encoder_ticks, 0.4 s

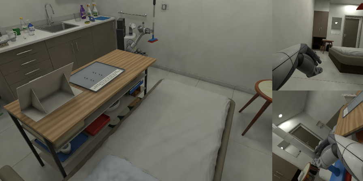R joints 25 94 27 128 32 -102 145, 450 -570 1027, 99 -17 1, -17 -99 0, 15, tips 16 34 134, 26 65 135, 7 65 135, -11 46 60. L joints -18 32 -59 137 -45 -30 88, 319 -4 386, 30 -75 -59, -88 1 -47, 12, tips 16 -37 134, 25 -65 135, 7 -65 135, -11 -43 71. Torso joints 207. Base. Camera 549 -2818 1630, -12 81 -58, 99 14 0
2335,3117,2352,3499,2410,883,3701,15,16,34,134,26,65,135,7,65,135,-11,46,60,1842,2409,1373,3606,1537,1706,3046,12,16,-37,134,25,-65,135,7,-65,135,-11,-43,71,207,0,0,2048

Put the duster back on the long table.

2335,3118,2351,3498,2410,884,3702,0,15,62,123,24,53,131,6,52,129,-11,45,61,1843,2409,1373,3606,1538,1706,3046,12,16,-37,134,25,-65,135,7,-65,135,-11,-43,71,208,-49,30,2012
